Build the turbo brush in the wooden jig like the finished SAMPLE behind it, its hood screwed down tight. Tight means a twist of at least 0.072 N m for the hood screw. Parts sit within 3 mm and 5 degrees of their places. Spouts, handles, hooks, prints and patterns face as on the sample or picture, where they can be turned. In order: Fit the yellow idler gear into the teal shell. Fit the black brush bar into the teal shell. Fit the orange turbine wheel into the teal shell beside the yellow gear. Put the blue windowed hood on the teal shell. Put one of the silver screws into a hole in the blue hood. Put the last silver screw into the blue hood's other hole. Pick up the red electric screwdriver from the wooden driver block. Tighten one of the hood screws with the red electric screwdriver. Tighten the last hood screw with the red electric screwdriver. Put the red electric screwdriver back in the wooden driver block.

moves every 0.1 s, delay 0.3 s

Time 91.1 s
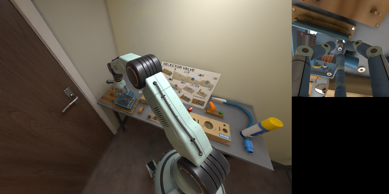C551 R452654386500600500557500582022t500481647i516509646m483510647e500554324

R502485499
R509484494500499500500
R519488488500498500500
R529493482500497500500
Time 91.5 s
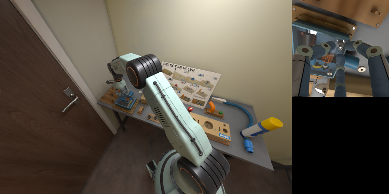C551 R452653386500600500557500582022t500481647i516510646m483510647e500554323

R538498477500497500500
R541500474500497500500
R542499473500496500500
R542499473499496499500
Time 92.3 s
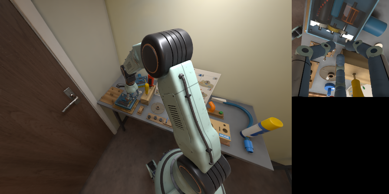C551 R478648370499600500550500587022t500481647i516510646m483510647e515531312

R521524487499498500500
R510524494
R503517498
R500509500
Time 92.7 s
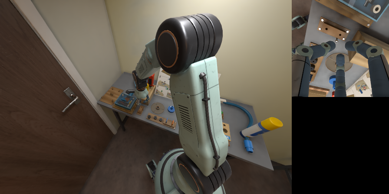C551 R495650359499600501546500589022t500481647i516510646m483510647e523524307

hold
R499501500
hold
R500500500
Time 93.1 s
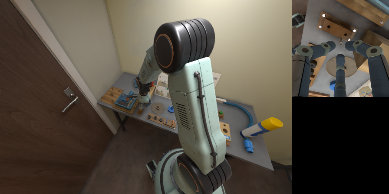C551 R498658357500600500545500589022t500481647i516510646m483510647e522527310

hold
R500500500t500504500i497498500m503498500
R499504500t500503499i496498499m505497498
R498508500t500503500i497498500m503498500
R498509500t500503499i497498499m504498498
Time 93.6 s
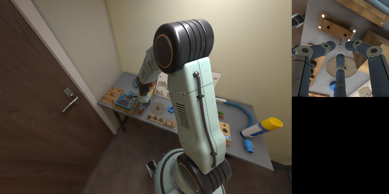C551 R498659358500600500545500589022t500481647i516510646m483510647e522527310

R499509500t500499500i501500500m499501500
R500508500t500503499i497498498m504498498
R501507500t500500501i501501501m499501501
R501506500t500500501
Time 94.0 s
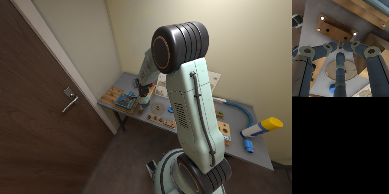C551 R497662358500600500545500589013t500485646i513507646m488507646e521528311

R500505500t500503501i498499502m502499502
R500503500t500505500m503498501
R500503500i497498501m504497500
Rt500503499i498498499m503498498
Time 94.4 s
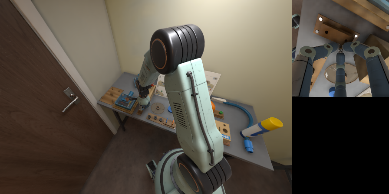C551 R497665358500600500545500589014t500485647i513507646m488508646e520530313

Rt500505497i494496497m507496496
Rt500508496i491495495m509495495
hold
hold
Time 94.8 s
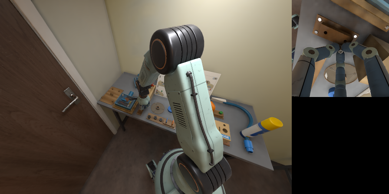C551 R497665358499600500545500589006t500489647i510506646m491505646e520530314

hold
R500492499t500503498i496498498m504496497
R500481500i497498499m503497498
R496467503500502500500t500502499
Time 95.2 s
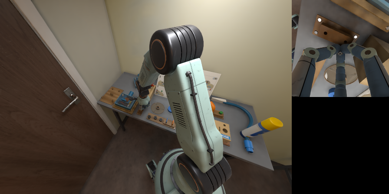C551 R497665358500600500545500589000t500492645i507504644m494504645e520531314

R490460509500504500500i498499499m502498499
R478468520500508500500
R467482530500512500500
R462494533499513500500
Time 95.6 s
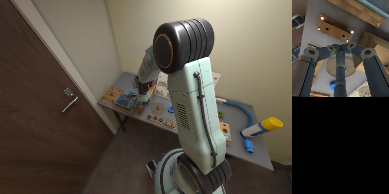C551 R496655359500600500547500588001t500491645i507504645m493504645e521527309

R464499531500512500500
R475503522500509500500i499499499
R486505513501506500500m502498499
R495504506
